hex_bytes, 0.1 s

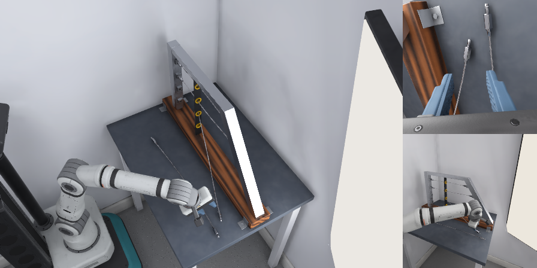R 15 1223 662, 40 89 23, -82 46 -34, 40. Base. Camera 1322, 0 77 64, 100 1 0

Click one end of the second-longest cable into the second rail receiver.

8097DE85676C83C846C27800800800
